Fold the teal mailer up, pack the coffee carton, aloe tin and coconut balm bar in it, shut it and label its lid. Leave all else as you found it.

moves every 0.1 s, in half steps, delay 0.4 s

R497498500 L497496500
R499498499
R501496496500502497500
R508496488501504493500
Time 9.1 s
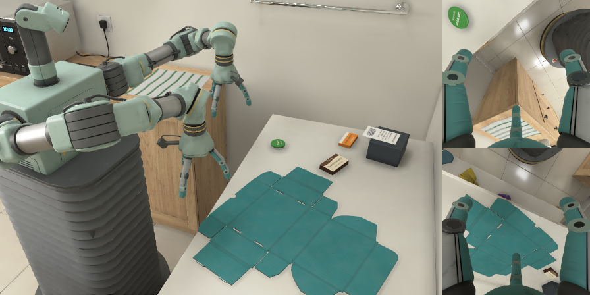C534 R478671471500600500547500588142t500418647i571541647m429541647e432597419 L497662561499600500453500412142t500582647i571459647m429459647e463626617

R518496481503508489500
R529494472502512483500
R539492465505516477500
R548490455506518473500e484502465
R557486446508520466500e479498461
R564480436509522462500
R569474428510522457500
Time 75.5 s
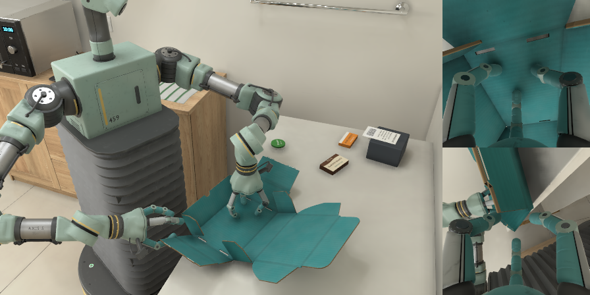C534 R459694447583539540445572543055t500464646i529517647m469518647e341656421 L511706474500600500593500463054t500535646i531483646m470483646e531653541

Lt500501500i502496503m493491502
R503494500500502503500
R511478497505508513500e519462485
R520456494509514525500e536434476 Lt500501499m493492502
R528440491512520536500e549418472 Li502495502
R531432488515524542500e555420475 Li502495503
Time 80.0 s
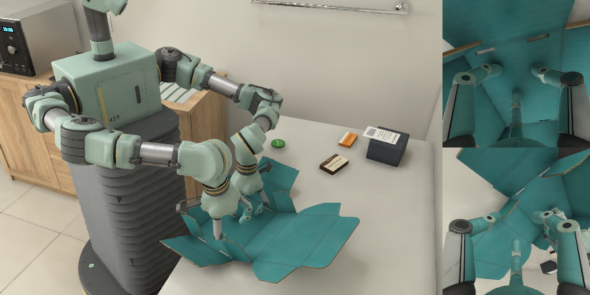C534 R498676428515597519527478594056t500464646i531518647m469518647e420614432 L511706474499600500593501462056t500536646i531482646m469481647e531653541

Ri515508501
Ri515508501m503498500
Ri515508499
Ri515509498 Li510490503
Ri515509498
Ri515509496
Ri515509495 Lm491498502
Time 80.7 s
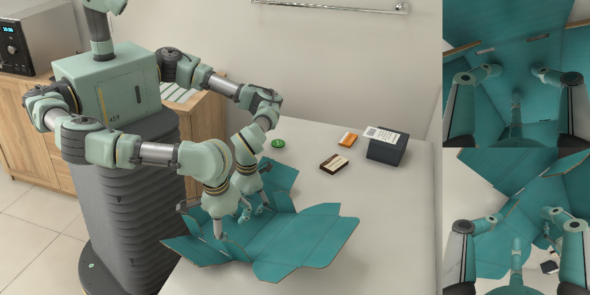C534 R498676428515597519527478594062t500468646i546526648m472516647e420614432 L511706473499600500593501462056t500536646i531482646m469481647e531653541

Ri514508494
Ri514508493 Li510489503
Ri513508493
Ri510506494
Ri507504496
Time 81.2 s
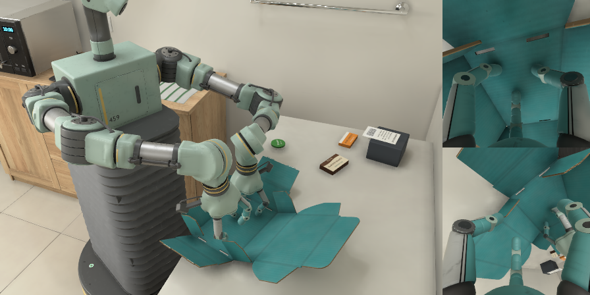C534 R498676428515597519527478594080t500468646i569540644m472516647e420614432 L511706473499600500593500462056t500536646i531482646m469482647e531653541

Ri506503497
Li511489503
R504512496i504502498
R514534488i504503497
R519554485i504503497
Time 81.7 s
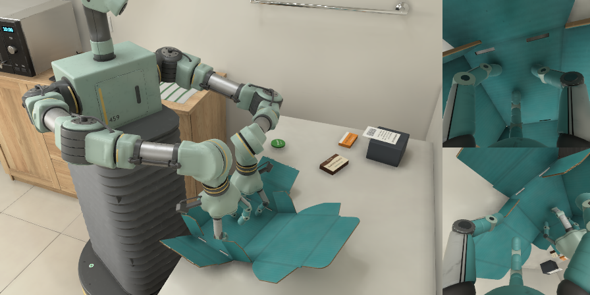C534 R498676428515597519527478594092t500468646i585549635m472516647e420614432 L511706473499600500593501462056t500536646i531482646m469482647e531653541

R517562488i504502497 Li511488503m491498502
R511558491i504502497
R506554497i504502497 Lm491499502
R501542499i504502497
Ri504502497
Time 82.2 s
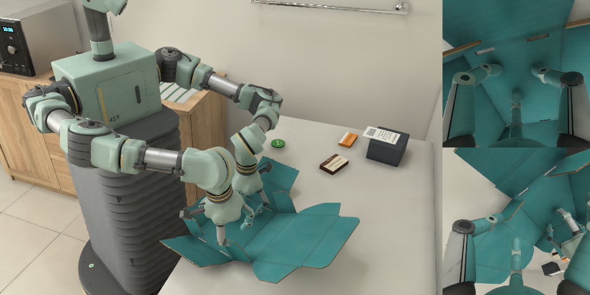C534 R500681426515597519526478594097t500468646i591553632m472516647e423618433 L511706473499600500593500462056t500536646i531482646m469482646e531653541

Lm490499502
Ri501501499 Li512488503
R497500500
hold
hold
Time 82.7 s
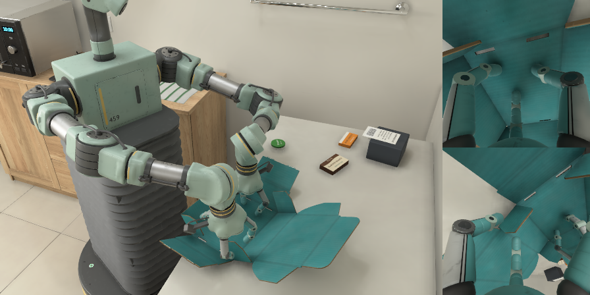C534 R501690425515597519527478594101t500468646i597556627m472516647e425624434 L511706473499600500593501462056t500536646i531482646m469482646e531653541

Li512487503
Rt500510501m508495500
Rt500509502m507496501
Rt500513500m512493497
Rt500516496m513493495
Rt500517495m513493495
Rt500516495m511494496 Lm490500502
Rt500515494m510494496 Li513487503
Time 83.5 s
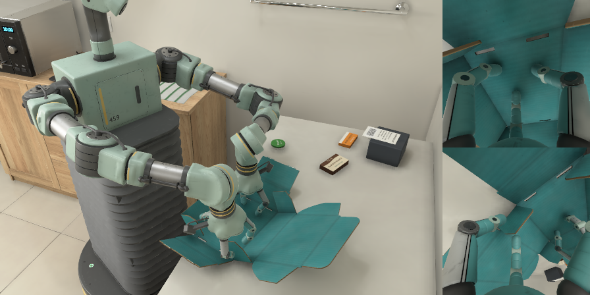C534 R501691425515597519527478594094t500475647i597556627m477513647e425624434 L511706473499600500592501462056t500536646i531482646m469482646e531653541

Rt500515494m510493495
Rt500515493m509492494
Rt500515493 Lm489500502
Rt500516491 Li513486504
Rm508488494
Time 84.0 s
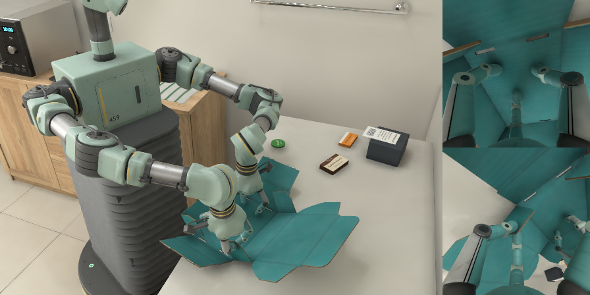C534 R501690425515597519527478594070t500495643i597556627m491508643e425624434 L511706473499600500592501462056t500536646i531482646m469482646e531653541

Rt500513491m509487493
hold
Li514486504
R496500504
R486498514504502504500 L497526506
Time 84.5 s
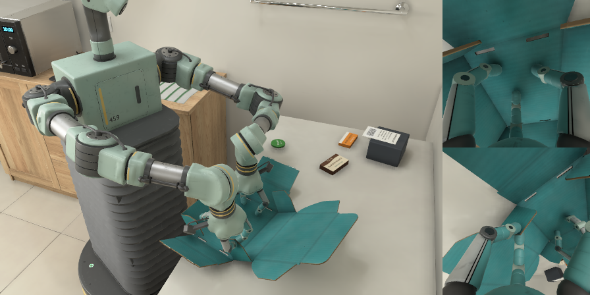C534 R501691425515597518527478594069t500501643i597556627m492512644e425624434 L511706473499600500592501462056t500536646i531482646m469482646e531653541

R475498526507506507500
R467502535507508510500 Li514485504
R464506540509508511500
R464510540507508510500 Li515486503m491500502
R466516539507506510500 Lm492500502
R468518533506506506500
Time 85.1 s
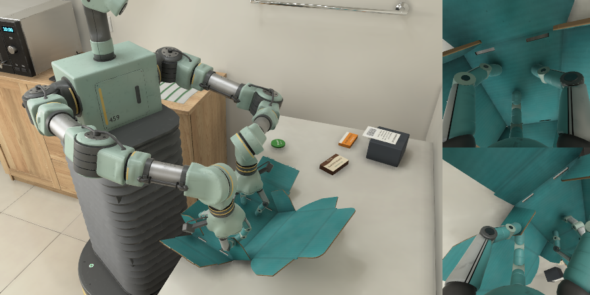C534 R500690427514597520528477593069t500501643i597556627m492512644e424624433 L511706473499600500592501462057t500536646i531482646m468482646e531653541

R471520528504506504500 L496526507m493500502
R475520523503506503500
R478518520503506503500
R485514513 Lm494500502
Li515485503
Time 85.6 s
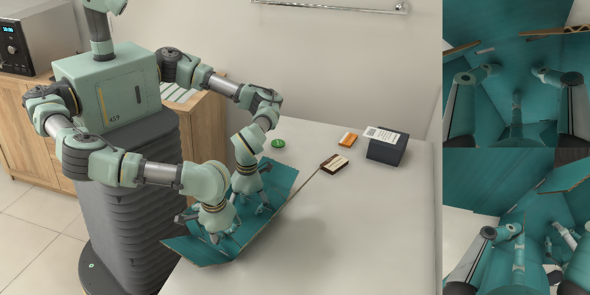C534 R493693434509597523534475591070t500501643i597556627m492513644e419623430 L512706473500600500592501462057t500536646i531482647m467482647e531653541

hold
R497500503 Lm495500502
hold
hold
L494480506501498499500
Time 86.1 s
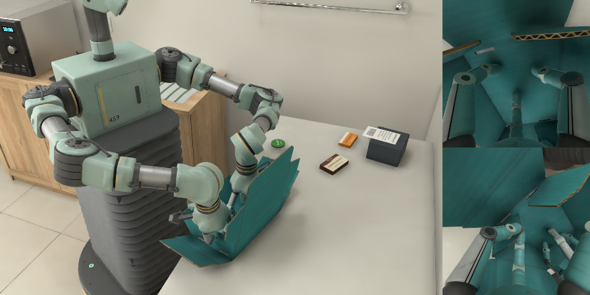C534 R490696437509597524537474589070t500501643i597556627m492513644e415625427 L511706473500600500592500462057t500536646i531482647m467482647e531653541

L494436506501496499500m495500501
L489394503497500497500m497499501
L484370502494506494500i496505499m503500499
L473394505493520490500i488512497m505500498
L462430508491532486500i488512497
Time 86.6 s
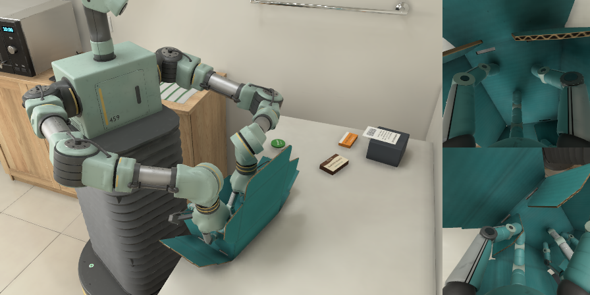C534 R490696438509597524537474589070t500502642i597556627m492513644e415625427 L511705474499600501593501462065t500536646i538474649m465482648e531652541

L456462511490540485500i492508498m503500499
L455476510488544483500
L454482511488546483500
L454484511488548483500
L454486511488548483500e498494496
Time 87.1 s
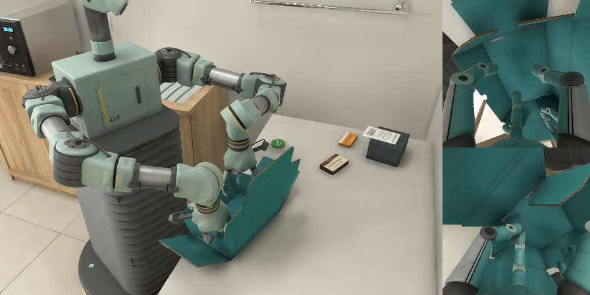C534 R490696438509597524537474589071t500502642i597556627m492513644e415624427 L507686474505600496588494453059t500536646i534480647m468482647e533640540

L454486511488548483500e498498496
L452488512488546483500e500500497
L448488514488544483500e497494492
L426494523488538486500
L402502531491530489500
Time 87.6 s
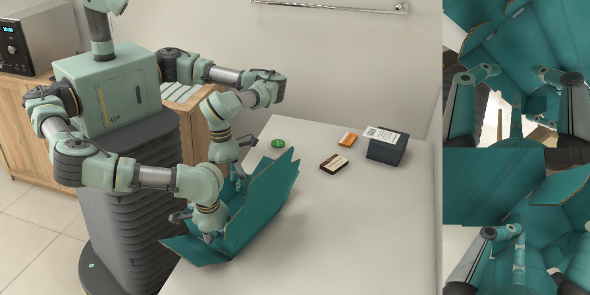C534 R490696438509597524537474589071t500502642i597556627m492513644e415624427 L499683476514598485568480429056t500536646i531482647m469482647e533636540

L378512538e469490434
Re509498505 L372524541e451492418
L393550537e456502428
L426574526e468518450
L466588509e482528478
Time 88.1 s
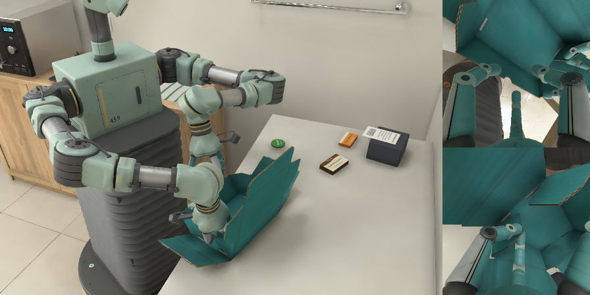C534 R490696438509597524537474589071t500502642i597556627m492513644e415625427 L485682479518595474544468416056t500536646i531482647m469482647e532635536

L498582493e500536503
L526550478
R499502501497500500500 L540518469
R494506503491506492500 L544494465
R490510504483512483500 L542486468t500500501
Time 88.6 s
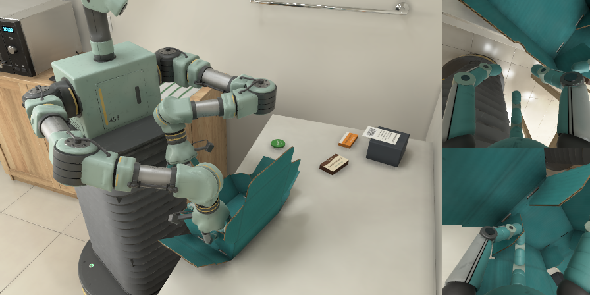C534 R490696437509597525537474589071t500502642i597556627m492513644e415624427 L469694484518594473542467415056t500536646i531482647m469482647e524636523

R487512507477518475500 L529488478
R488512510475518471500
R490508510482514478500
hold
Ri499499501
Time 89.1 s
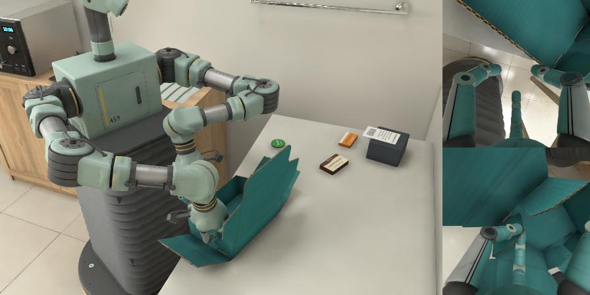C534 R489697438514597519539477589071t500503642i597556627m493514644e413623426 L476697478518595473542468415056t500535646i531482647m469482647e526638527

Ri498498503 Lt500501500
R499502501499500499500i497498503
Ri496497504
Ri497498503
Ri497498503 Lt500501500
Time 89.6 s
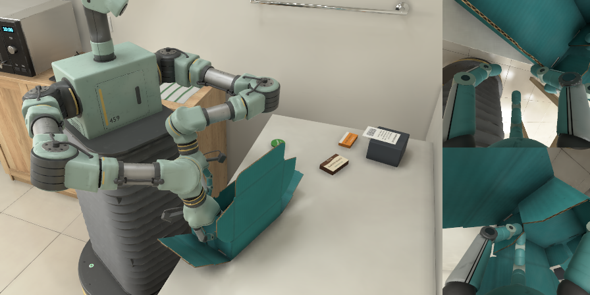C534 R488698439526596509543480588072t500503642i598557626m492514644e406622422 L478697477518595473542468415056t500535647i531482647m469482647e527637529

hold
hold
hold
hold
Ri491495508
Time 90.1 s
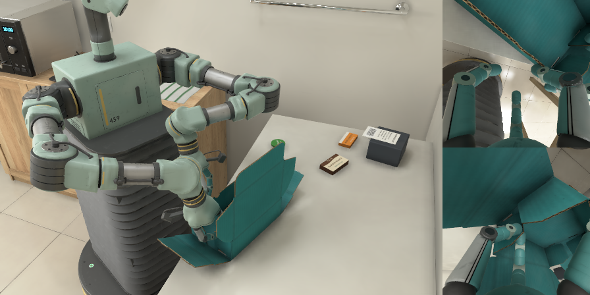C534 R488698439526596509543480588070t500502642i597556628m492514644e405623422 L478697477518595473542468415056t500536647i531482647m469482647e527637529

Ri491495509
hold
Ri493496507
hold
hold
hold
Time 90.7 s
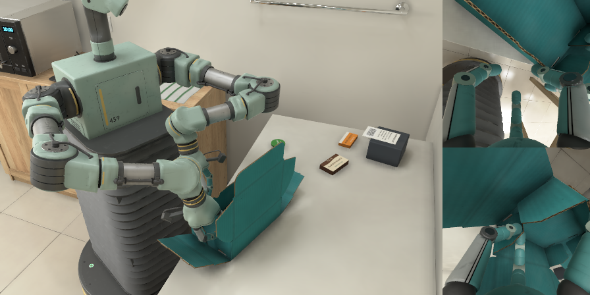C534 R488698439526596509543480588069t500502642i595555629m492513644e405623422 L478697477518595473542468415056t500536647i531482647m469482647e527637529

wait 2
R500502497 L500498500500502500500 B499500501
R500502494 L501498496 B498499503
R501502487497504497500 L504498490500504500500 B495497506
R501502482 L507498484500504500500 B492496509
R501502476497506497500 L507496479500506500500 B490495512
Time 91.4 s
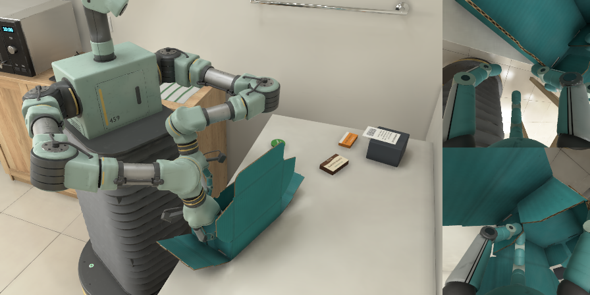C534 R488698439526596509543480588069t500502642i595555629m492513644e405623422 L478697477518595473542468415056t500536647i531482647m469482647e527637529

R502502472497508500500 L511496474500506500500 B489493514
R503504467497508500500 L515498470500508500500 B488493515
R505504463497510500500 L515498467499508499500 B487493515
R505502463 L515498467499508499500 B487493515
R503502465497508497500 L513498469500508500500 B488493515
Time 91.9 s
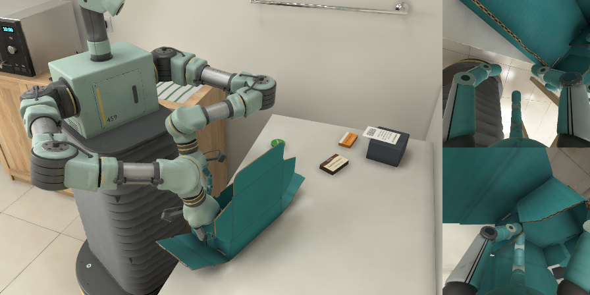C534 R488698440526596510542480588069t500502642i595555629m491513644e405623423 L477697479518595473542468415056t500536647i531482647m469482647e525637533

R503502467497508497500 L512498470500506500500 B489494514
R502504472497508497500 L511498474500506500500 B491495512
R502502477 L508498480 B493496509
R504502484497504500500 L507498487500504500500 B495497505
L504498493
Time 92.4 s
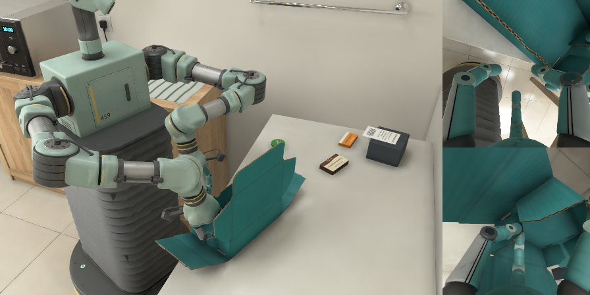C534 R488698440526596510542480589068t500502642i595555630m491513644e405624426 L477697479518595473542468415056t500536647i531482647m469482647e518637542

hold
R501504496
hold
hold
R496498499499500499500 L499496499
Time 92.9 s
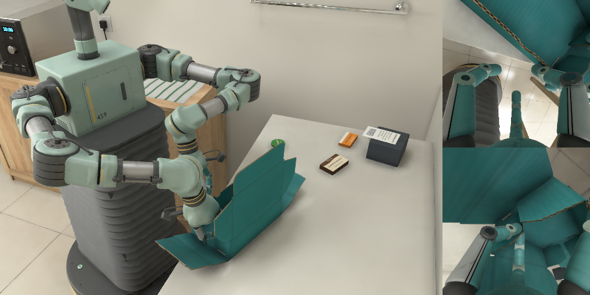C534 R488698440526596509543480588069t500502642i595555630m492513644e404624427 L477697478518595473542468415056t500536647i531482647m469482647e514637546

R494498497497502497500 L500496503500502500500
L504492534497510500500
L510486573493516502500
L529478603485516505500
L552474610475512509500
L569474607468508514500
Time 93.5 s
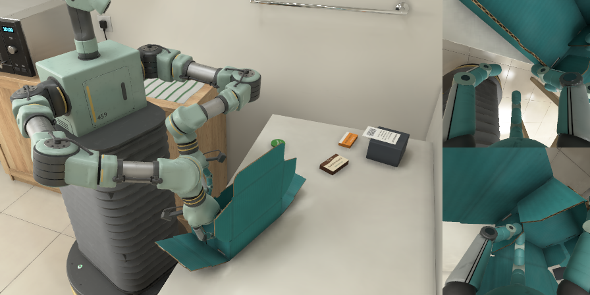C534 R488698439526596509543480588068t500502642i594556630m492513644e404624427 L478697478518595473542468415056t500536647i531482647m469482647e514637545

L580474601464504515500
R499500499 L583474598461502515500
L586472596459500517500
L587472594461500515500
L593474591465500514500
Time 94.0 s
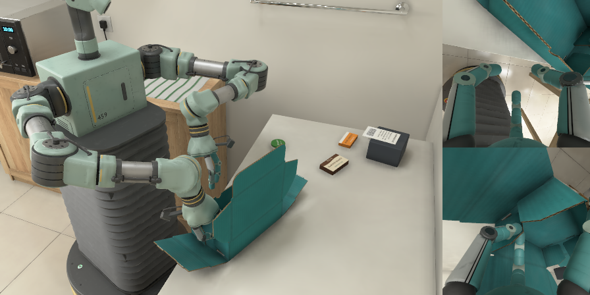C534 R487697439526596509544480588068t500502642i594556630m491513644e404624427 L484693494511591461536460416056t500536647i531482647m469482647e522639571

L598478585472500512500
L604480577479498508500
L609482571486498506500
L606484562
L577488543
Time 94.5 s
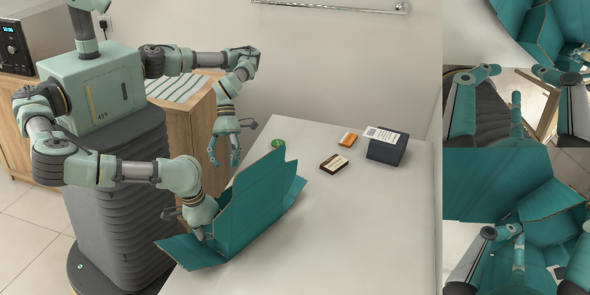C534 R488697439526596509544480588068t500502642i594556630m491513644e403624427 L501689512501579439540443428056t500536647i531482647m469482647e517642617

L543492524499500499500
L514494508499500499500
hold
hold
L497498500
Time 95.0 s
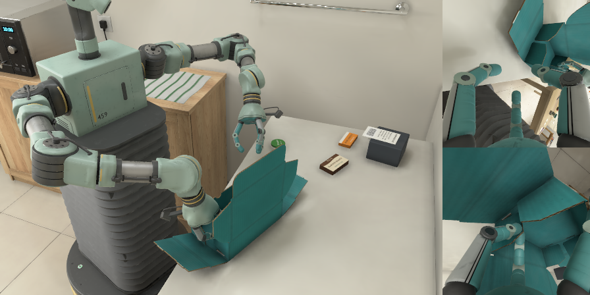C534 R488697439526596509544480588068t500502642i594556630m491513644e403624427 L521686526498573431543439434056t500536647i531482647m469482647e508637636

L504502501
L536520509493500504500
L574538515486498509500
L608554517479496513500
L622558511478496512500
L621550483480496509500e531542438
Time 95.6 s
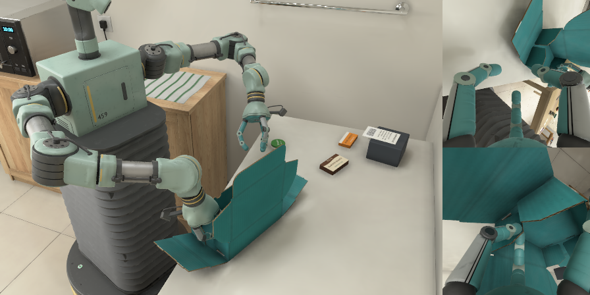C534 R488697439526596509544480588068t500502642i594556630m491513644e404624427 L524685527499572431543438435056t500536647i531482647m469482647e507637636

L613540451486496506500
L601526423
L583518410
L549510414
L517504427
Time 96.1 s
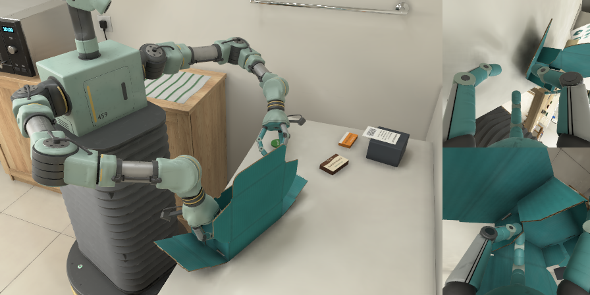C534 R488697439526596509544480588068t500502642i594556630m491513644e404624427 L542695529494563423549434442056t500536647i531482647m469482647e509642633

L490500446494498506500
L478494462486498512500
L472488474476500522500
L473482479471500528500
L468472475474500525500
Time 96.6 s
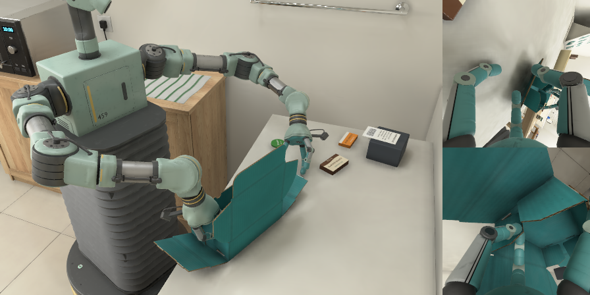C534 R488697439526596509544480588068t500502642i594556630m491513644e403624427 L557699513494561421550433445056t500536647i531482647m469482647e517649614

L464466466479500522500
L455468449483502517500
L449476435483502517500
L449480426485502516500
L449478426486502514500
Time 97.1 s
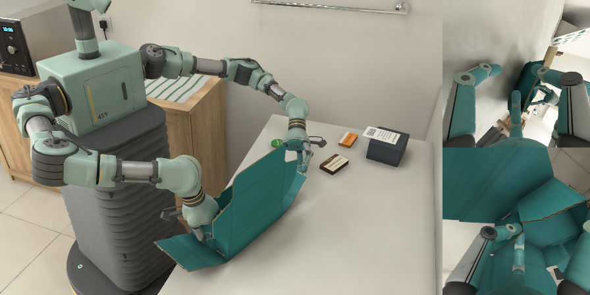C534 R488697439526596509544480588069t500502642i595556629m491512644e403624427 L552696506486546412560434455056t500536647i531482647m469482647e516655612

L449472429
L447470433
L449472440500500500500m499500500
L452476449504500496500
L455482457510500490500
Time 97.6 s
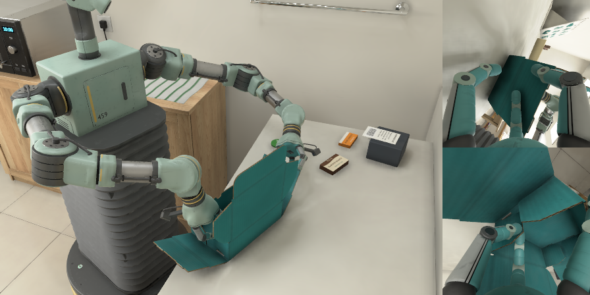C534 R488697439526596509544480588068t500502642i593555631m491513644e403624427 L544692495481536409567436461056t500536647i531482647m469482647e516659607

L459486461515500484500e519450468
L459492461522500477500
L461496463528500471500m497499501
L461502466533500468500
L465506470536500465500m492495503
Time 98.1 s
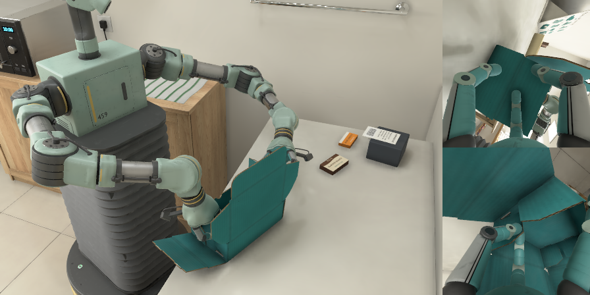C534 R488697439526596509544480588068t500502642i593555631m491512644e403624427 L535688483480536409567437460056t500536647i531482647m470483646e518657601

L471512475537500464500m490492503
L477518481537500464500m488490504
L481522485537500464500m487488504
L486524489537500464500m490488503
L488524492537500464500
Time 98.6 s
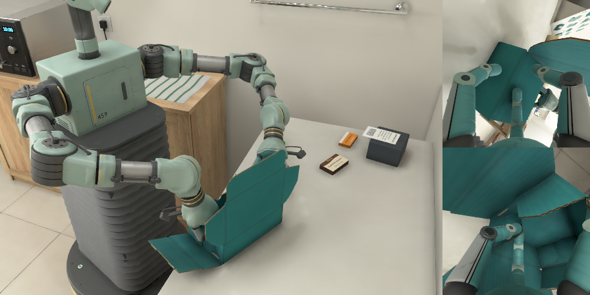C534 R487697439526596509543480588068t500502643i595553630m490511645e403624427 L529688477489555417555434449050t500536647i531482647m476489644e522641594

L491522492537500464500m499493501e491448420
L490524493539500465500m502494501
L490524493540500466500m505495500
L489528497545502471500m506497500
L489530500546502475500m507498499
